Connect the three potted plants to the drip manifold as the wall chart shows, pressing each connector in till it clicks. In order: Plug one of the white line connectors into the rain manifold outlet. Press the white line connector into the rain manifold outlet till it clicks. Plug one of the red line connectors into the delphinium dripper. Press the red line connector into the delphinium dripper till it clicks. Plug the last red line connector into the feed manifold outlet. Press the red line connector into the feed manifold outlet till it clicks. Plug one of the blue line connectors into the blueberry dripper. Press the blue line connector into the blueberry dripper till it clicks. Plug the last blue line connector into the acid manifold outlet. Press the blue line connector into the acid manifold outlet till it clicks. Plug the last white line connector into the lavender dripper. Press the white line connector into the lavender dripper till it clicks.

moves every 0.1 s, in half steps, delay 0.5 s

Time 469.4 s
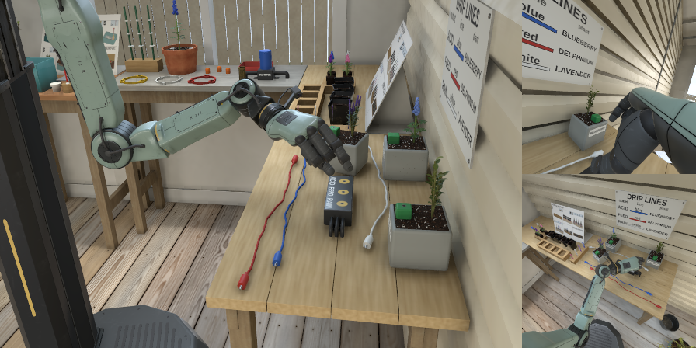C525 R531609484558577473529450419051t519508649i519604650m508552590r486548580e405609529

R508528484481466524500
R513528483479466525500
R518528484480464527500
R521524485480464527500
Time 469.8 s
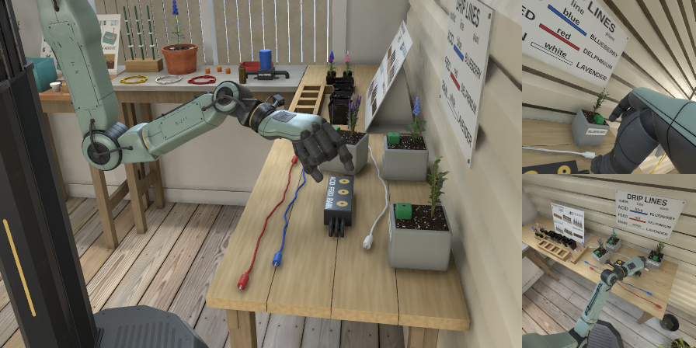C525 R528610479550583475558446438051t519508649i519604650m508552590r486548580e401610528

R524522485481464529500
R525522487481464529500
R527520486481464529500
R527522486482464530500
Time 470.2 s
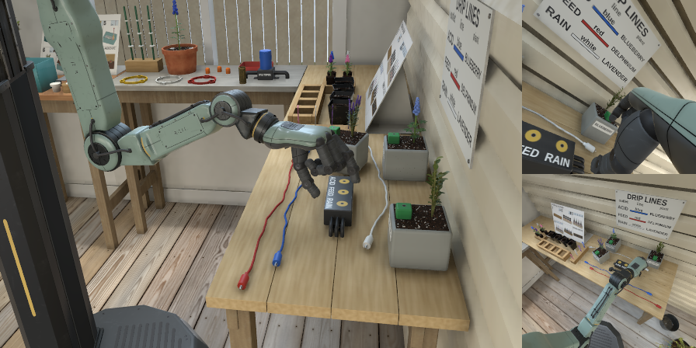C525 R529616476541587473580452465051t519508649i519604650m508552590r486548580e404609526

R526522488484466529500
R523522491486468525500
R519520491489472523500
R514518492491480519500
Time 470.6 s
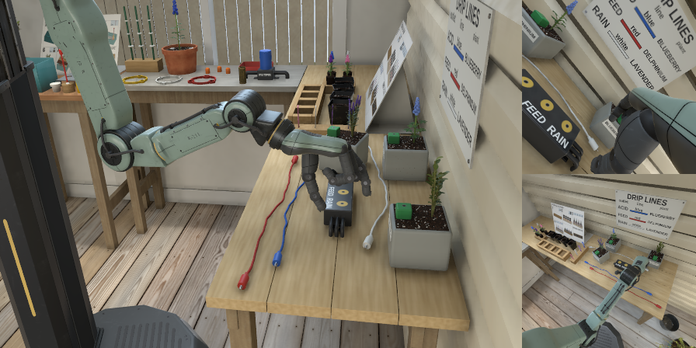C525 R534621472530591470594467496051t519508649i519604650m508552590r486548580e414607520

R511518495494488512500
R508518497496492505500
R504516499
R502514499500500500500
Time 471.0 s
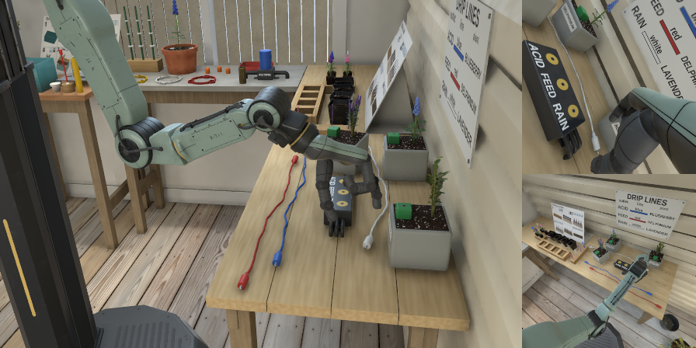C525 R539627470519592464596489524051t519508649i519604650m508552590r486548580e427603514

R502510499
R502508499
R500504500
hold
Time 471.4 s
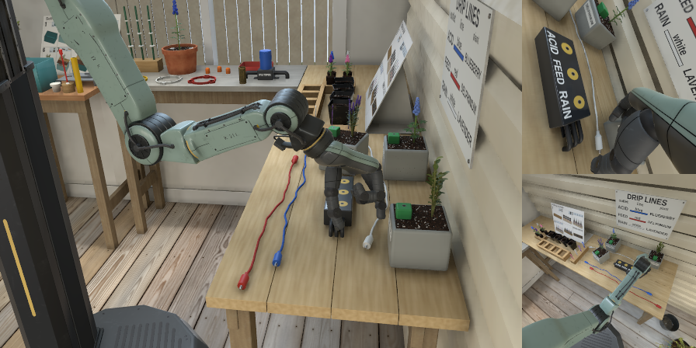C525 R542631468514591462594501535051t519508649i519604650m508552590r486548580e432600511

hold
hold
R500510500
R498518501
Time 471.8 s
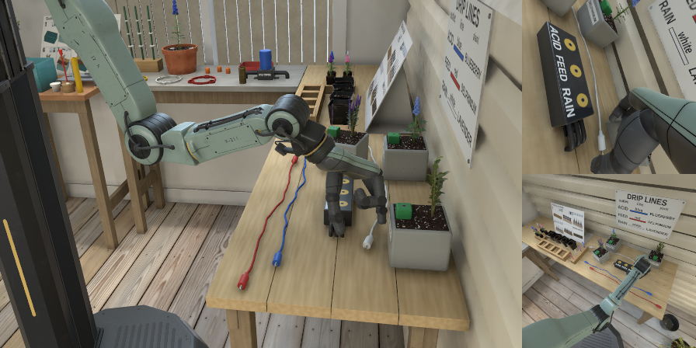C525 R542633468514591462593501535051t519508649i519604650m508552590r486548580e432600511

R498524501
R498524501
R498520501501500502500
R500512500
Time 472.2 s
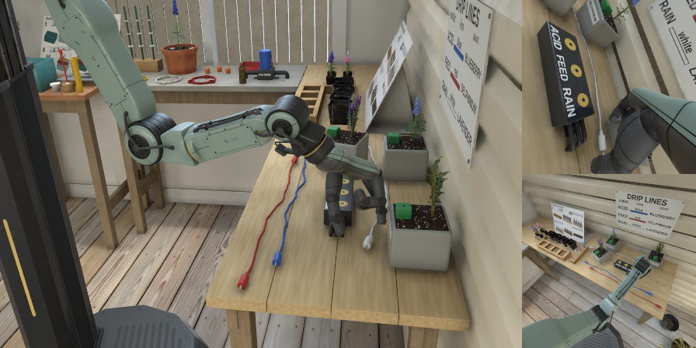C525 R542634468514591462594501535051t519508649i519604650m508552590r486548580e432600511

R494504495
R485504489
R474502484
R466502480i501498500
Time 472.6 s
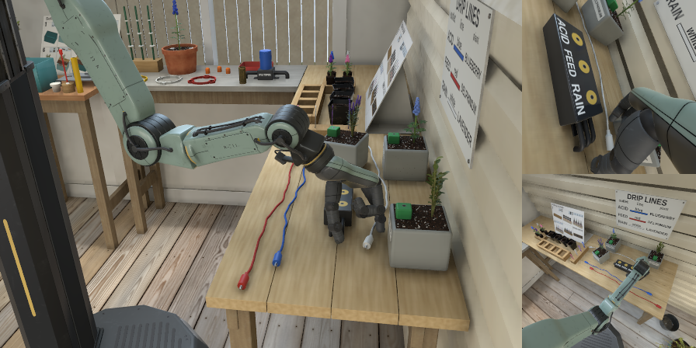C525 R542639468513591462594501535051t519508649i519604650m508552590r486548580e431601512

R463502483i501497500
R461502484
R461502487t501505500i501496500m500500499r500500499
R463502487t501510500i501491500m500500496r500500497
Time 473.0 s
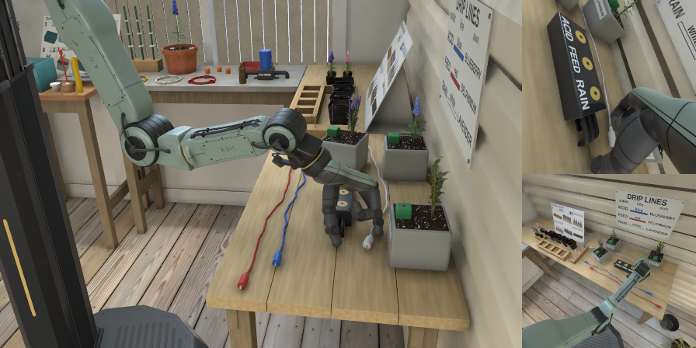C525 R539640467514592462593501535052t519508649i519606650m508552590r486548580e430601511

R474502492t500499500i500499500m499500500r500501500
R484502495i500502500m500500501r500500501
R492496499t500492500i500505500m500500502
R499490498t500499499i500498497
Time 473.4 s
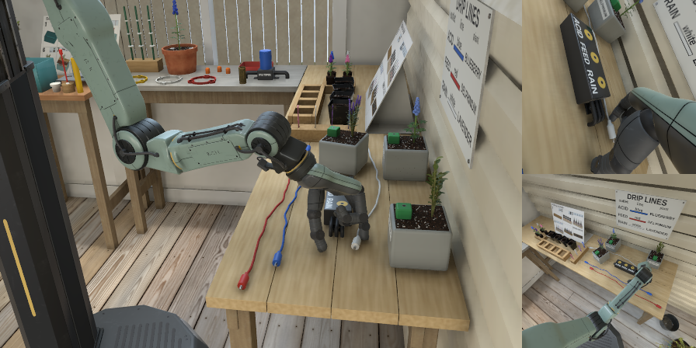C525 R531640463514591462593500535051t519508649i519604650m508552590r486548580e425603512

R504484499t500505493i500493491
R506482501t501511486i501490486
R510486503494504499500t502512481i502491484
R514490505490510497500t502509486i502491489
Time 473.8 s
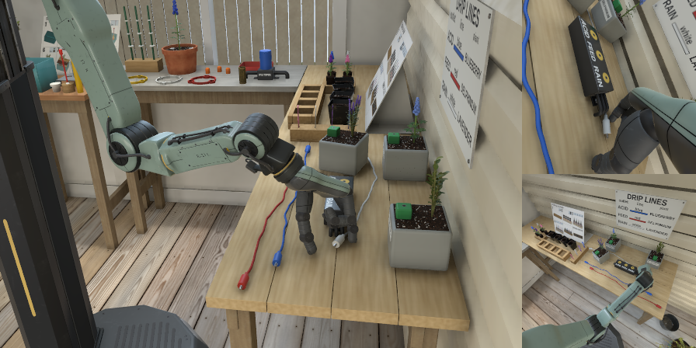C525 R526640461514592462594501535049t519510649i519603650m508552589r486548579e421604512

R516496508486514495500t502508493i502491495
R517502510484516495500t501506498i502491499
R516506508482518496500t500507500i500495500
R515506507482518496500t499501501i500497499
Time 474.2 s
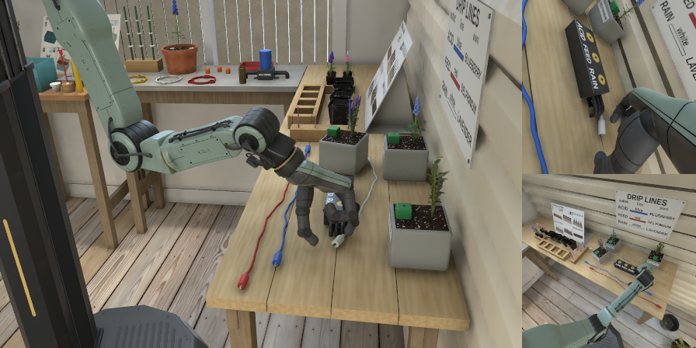C525 R527636461513591462594501535036t520518639i520593638m508552589r486548580e422604512

R515506507482516496500t501510497i502487495m500500497r500501497
R513506508482516496500t500499499i500499500m500500501r501500500
R510504507481518494500t500502500m500500501r500500501
R509504506484516495500
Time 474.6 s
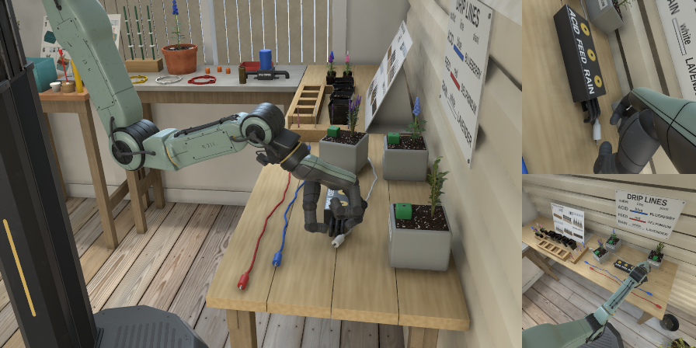C525 R530636462511586451597501524021t522527629i523582631m508552589r486548580e421605515

R505502504486512495500
R502502503488510497500
R501502502
hold
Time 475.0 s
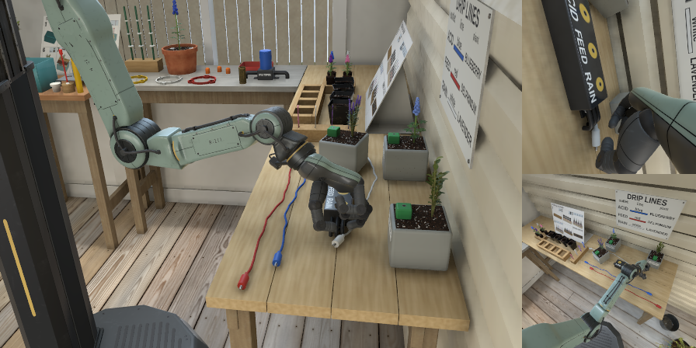C525 R533637463506579439599501511013t522533628i524576629m508552589r487549579e421605520

hold
hold
R493504498502512499500
R488510497503524500500
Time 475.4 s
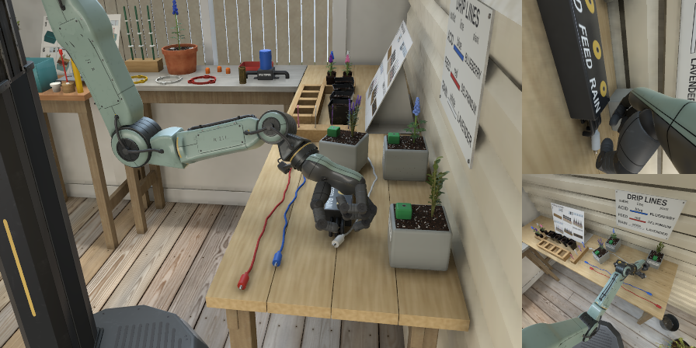C525 R534637464502572431600498501015t522533629i523580630m508552590r486548580e421606522

R488516497504530499500
R490520497504530499500
R494520499503520500500
R497518500500510500500
R498514501500504500500
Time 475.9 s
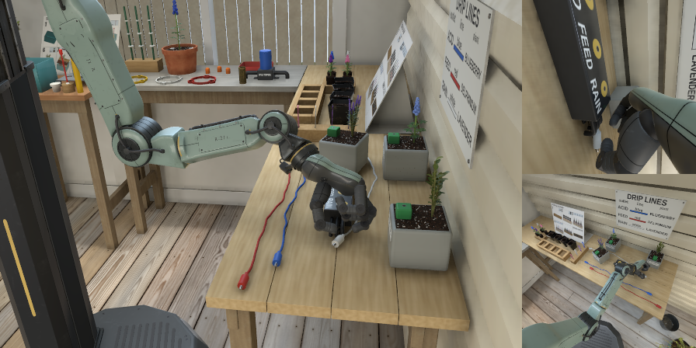C525 R533638463498573431600498495015t522533629i523580630m508552590r486548580e421606522

R500508500500502500500
hold
Rt501500500
Rt501501500i500498500
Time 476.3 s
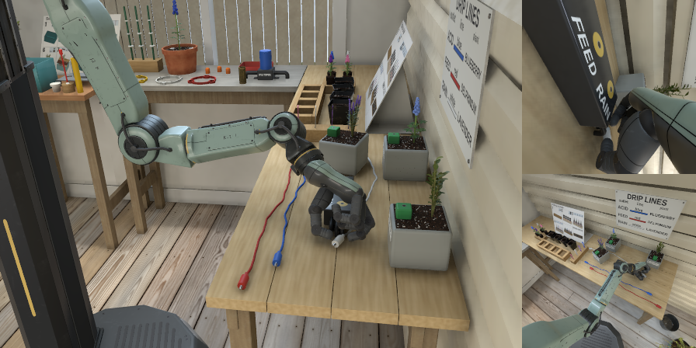C525 R531642463486574435597498477015t522533629i523580630m508552590r486548580e425605523

Rt501505500i501495500
hold
Ri501495500
Ri500495500
Rt500501500
Rt500502500i500495500
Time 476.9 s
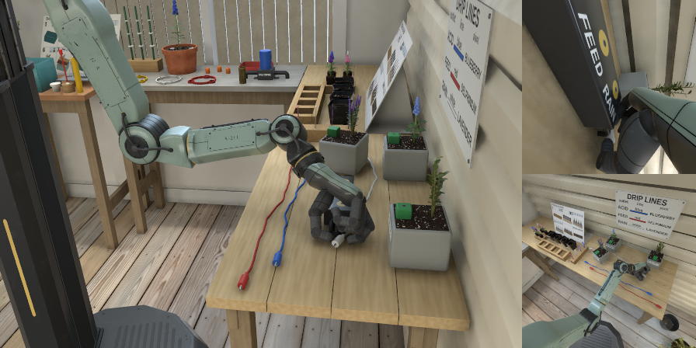C525 R530643463485574435597498476014t521533629i523580630m508552590r486548580e425604523

Rt500503500i500500501
Rt500499500i500499500
Rt501502498i501496498m500500498r500500498
Rt501506496i501492496m500499496r500500496
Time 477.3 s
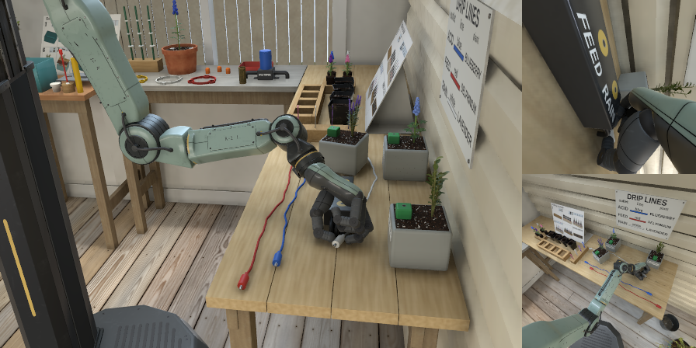C525 R531643463485574435597498476007t522538629i524575630m508552590r486548580e425604523

Rt501510495i502490495
R498502501t501509496m500500496r500500496
R498494501t501509496i502490496m500500496r500500497
R497484502m500500496r500500497
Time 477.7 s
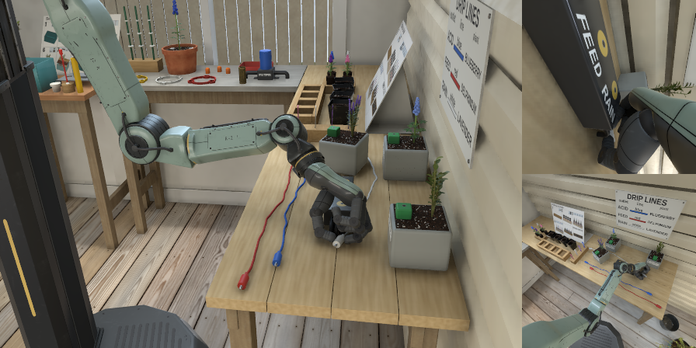C525 R531643463485574435597498476005t522539629i524573631m508552590r486548580e425604523

R498472501m500500496r500501497
R498468501m500500496r500501497
R498476501t500509496m500500496r500501497
hold
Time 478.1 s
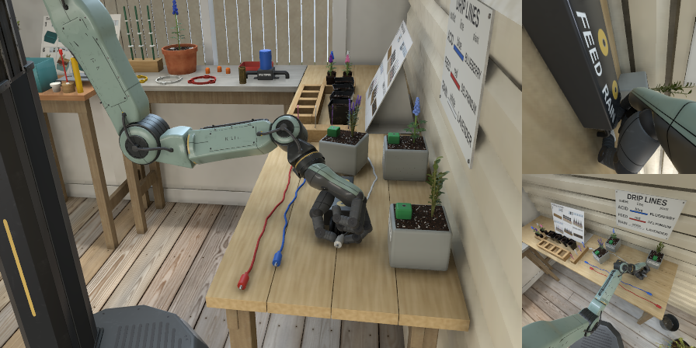C525 R531643463485574435597498476003t522540627i524571629m508552585r486549576e425604523

Rt500507498i501493498m500501497r500501497
Rt500508497i501492497
Rt500509496i501491496m500502499r500501498
R502500499500498500500t500510495i501490495m500501499r500501499
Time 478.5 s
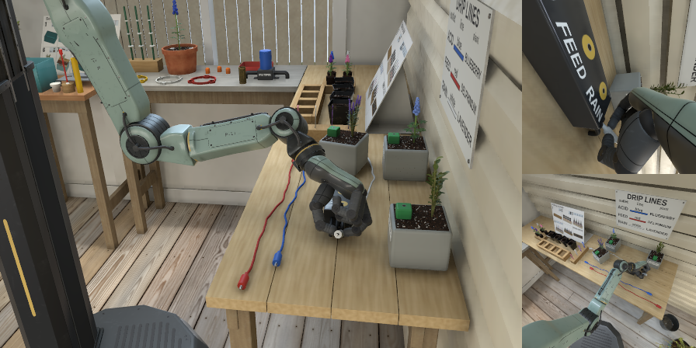C525 R531638463485574435597498476002t523540628i525570630m508552580r486549572e426604523

R508502497500496500500t500512495i502489495
R515504497497488500500t501510496i502491496
R520504497494474499500t500507497i501494497
R519506496493466500500t501506497i501495498
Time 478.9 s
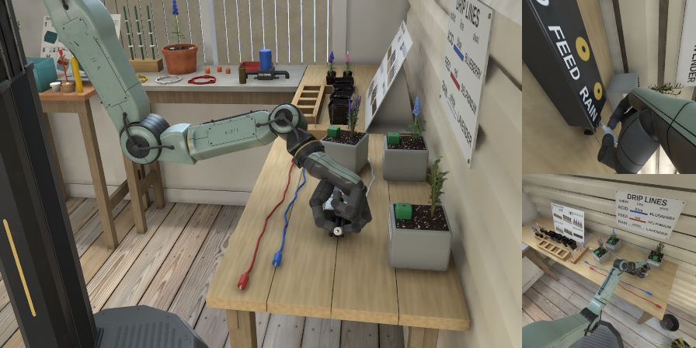C525 R531637463485574435597498476002t523540629i525570630m508553576r486550568e426604523

R520508493493464500500t501507497i501493497
R517512493494464499500t501508496i501492496
R511518492494464499500t501510496i501491496
R505518494494470499500t502511495i502490495
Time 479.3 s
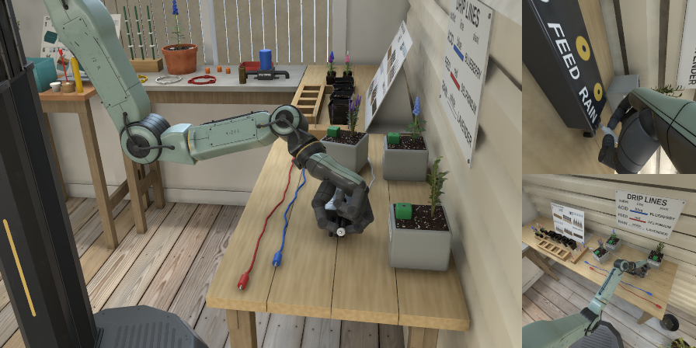C525 R533638462488574434598498480002t522540629i524569631m508554575r486551567e426604522

R501514494496482498500t502512494
R499512496499492498500t502510495i502491496
R500510500500496500500t501509495i502492496
R500508500t500506497i500495498
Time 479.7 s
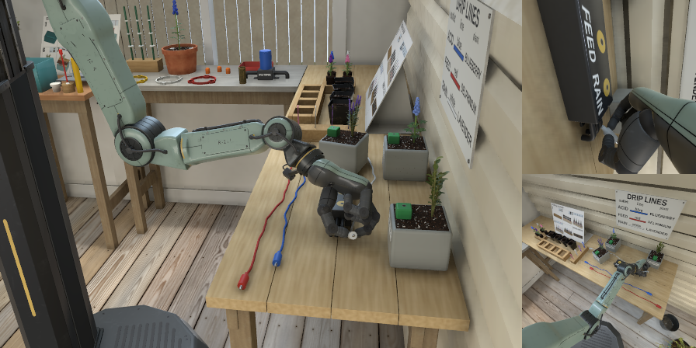C525 R538639461506570429600498506003t522540629i524569631m508554575r486551567e423605521

Rt501507497i501494497
R498502501i501493497
R498492501t502509496i502491496
R500480500t502510495i502490495
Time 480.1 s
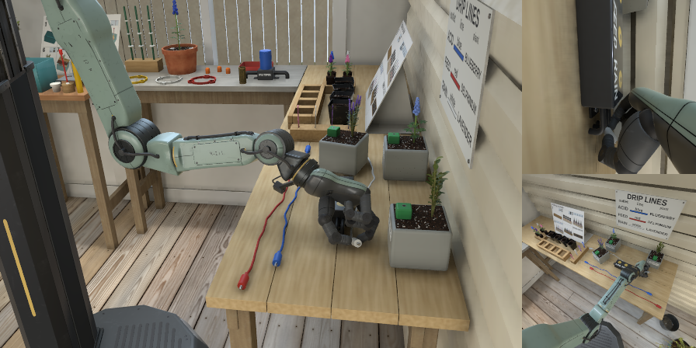C525 R539642460517568429598498521003t522540629i525569631m508554575r486551567e420606520

R500468500t501507497i501494497
R500470500t501506497i500495497
R500484500
hold
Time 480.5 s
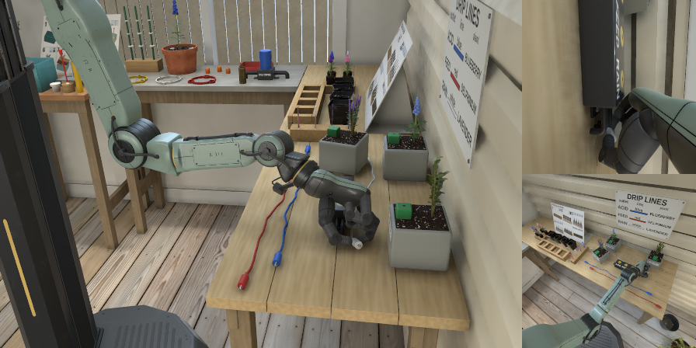C525 R539643460518568429597498522003t522540629i525570631m508554575r486551567e420606520

hold
hold
R499508498501502502500
R499518498503504500500
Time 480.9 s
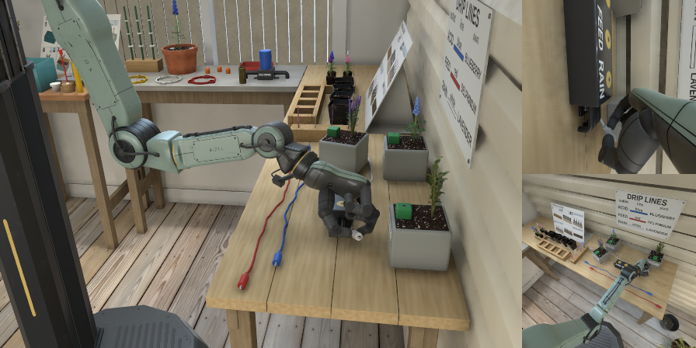C525 R539637460518568429597498522003t522540629i525570631m508554575r486551567e420606520

R499522498503506500500
R498522497503508500500
R498516497503506500500
R497510500503504500500t501504498i501496498
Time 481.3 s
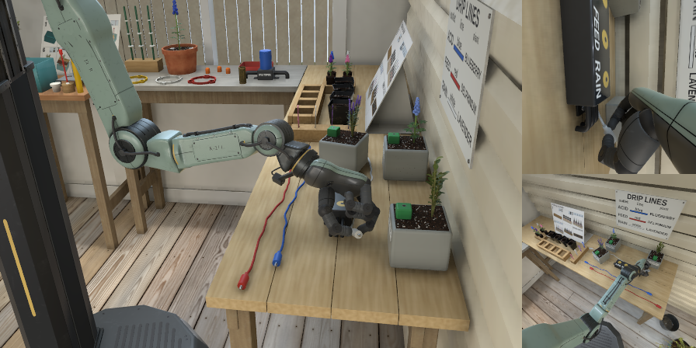C525 R539637460517568429598498522003t522540629i524570631m508554575r486551567e420606520

R498506501501504502500t500501499i500499499
R500502500t500499500i500501500
hold
Rt500499500i500501500
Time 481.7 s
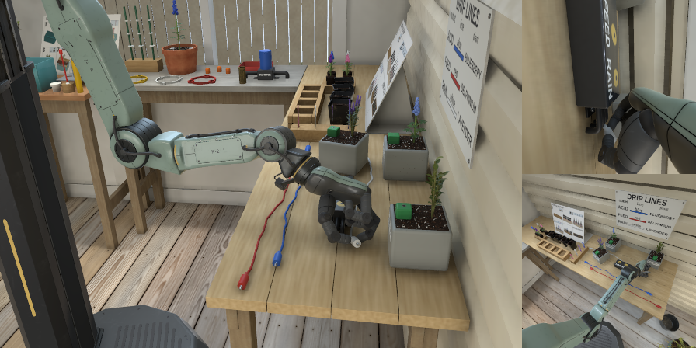C525 R538642459513570430599498517003t522540629i524570631m508554575r486551567e421606520

Rt500499500i500501500
Rt500496500i499503500
Rt500493500i499508500m500499504r500499503
Ri499508500m500499507r500497507
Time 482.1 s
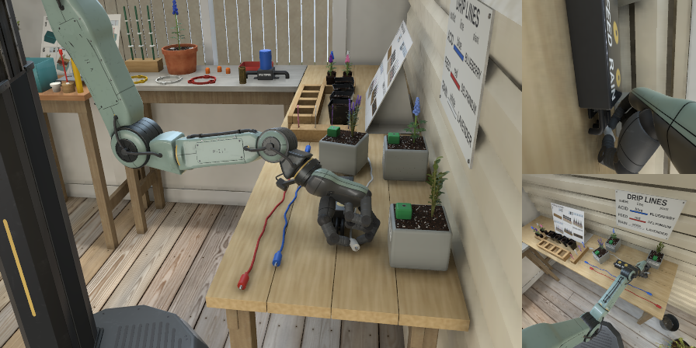C525 R538643459511571430599499515004t522539629i524571631m508554575r486551567e421605520

Rt500497500m500501508r500498509
Rm500500507r500498508
Rm500500507r500500505
Rm500499505r500500503
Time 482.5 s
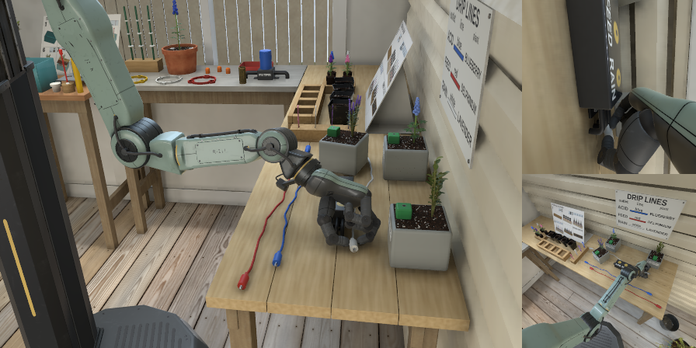C525 R538643459511571430599499515008t522537629i524573631m508554575r486551567e421605520

hold
Rm500500501
Rm500500501
hold
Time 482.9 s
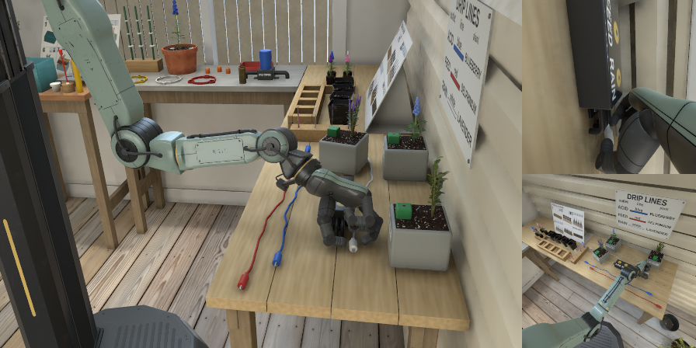C525 R538643459511571430599499515016t522532629i523580631m508553585r486548577e421605520

hold
R500502500500506500500
R500506497500512497500
R500504497500510497500
R498504497
hold
Rt500501501i500498500
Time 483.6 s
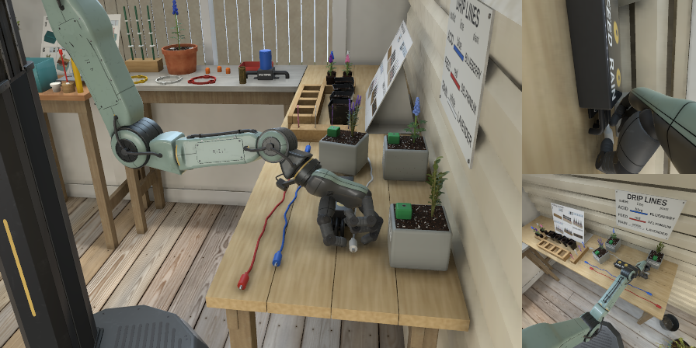C525 R538643459511571430599499515015t522532629i523580631m508553589r486549579e421605520

Rt500504501i501495500
hold
Rt501504500i501495500
Ri501495500
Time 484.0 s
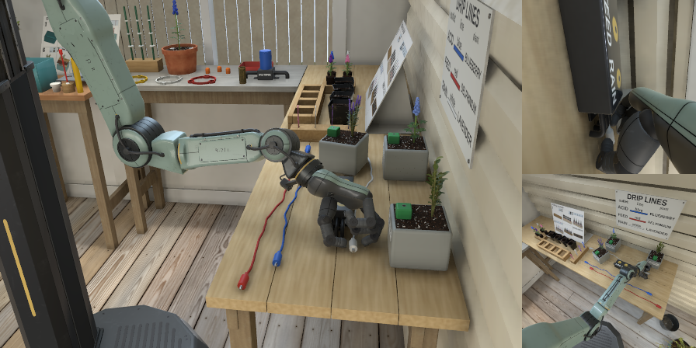C525 R538643459508571430600497509015t522533628i523580631m508553589r486549579e422605520

Ri500495500
Rt500502500i500495500
Rt500502500i501495500
Rt500503500i501494500
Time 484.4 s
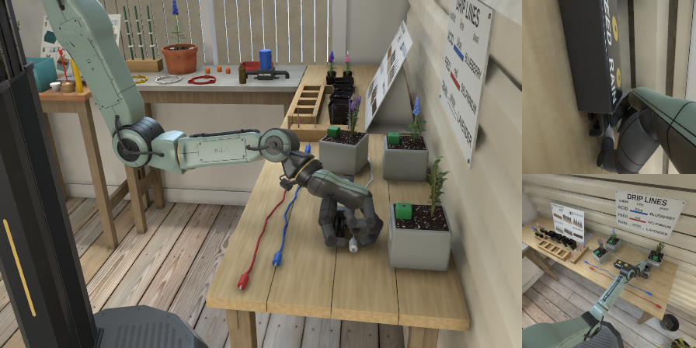C525 R538643459508571430600497509010t522536629i524577631m508553589r486549579e422605520

Rt500500499i500497499
Rt501505497i501494496m500500497r500500497
Rt501509495i502491494m500499496
R498504501r500500496
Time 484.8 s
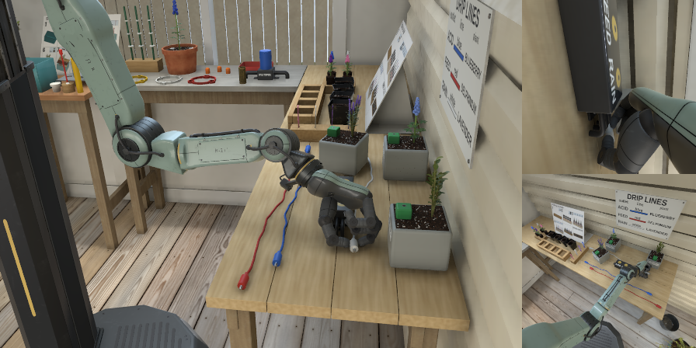C525 R538643459508571430600497509005t522538629i524572631m508553589r486549579e422605520

R498496501t502511495i502491496m500500496r500500497
R498486501m500500496r500500497
R500472500t501509496i501492497m500500496r500500497
R500466500t501506498i500495499m500500496r500501497
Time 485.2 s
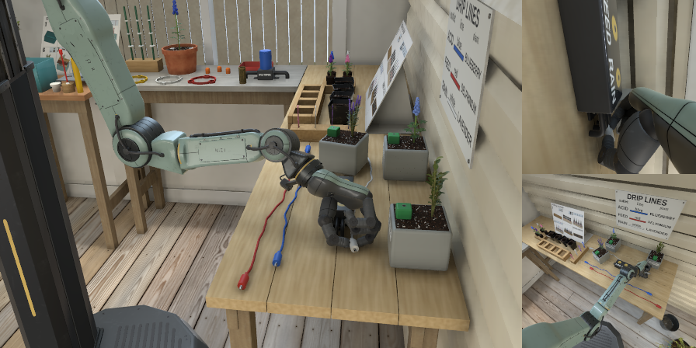C525 R538643459508571430600497509003t522539628i524569630m508553588r486549578e422605520

R500476500t501505498i500496499m500500496r500501497
Rm500500496r500501497
Rm500501497r500501497
Rm500501498
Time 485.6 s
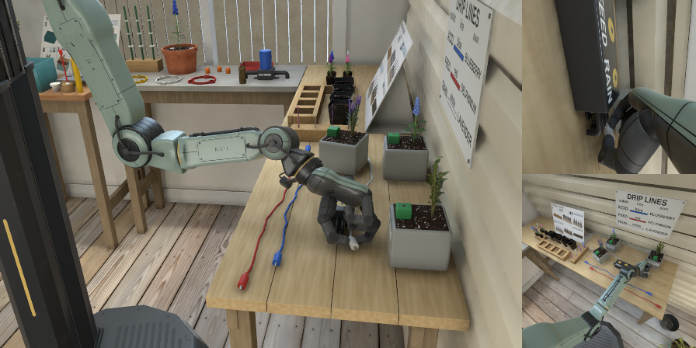C525 R538641459508571430600498509002t522539628i525569630m508552583r486549574e422605520

hold
Rm500501499r500501499
hold
R500498500500504497500t501506497r500501499
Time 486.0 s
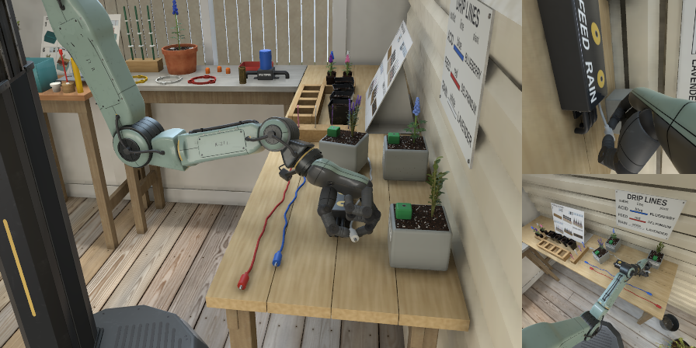C525 R538637459508571430600498509003t522539629i524569630m508552577r486550569e423605520

R499494498502506493500
R497490500505510484500
R497484502508516474500
R494478505512520466500
R489476508514524462500t502508497i501494498
R487474512514526462500t502509496i501493497
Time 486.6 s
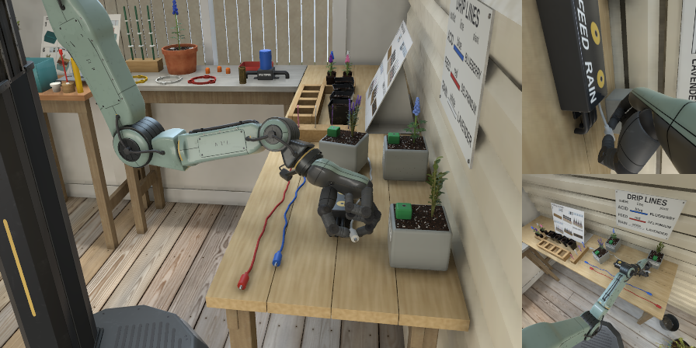C525 R538637459508571430600497508004t522539629i524569630m508554576r486551568e423605520

R485472516514526462500t502510495i502492496
R485472516516526461500t502511494i502491495
R485472516517526463500t502513494i502490495
R487472517517526463500
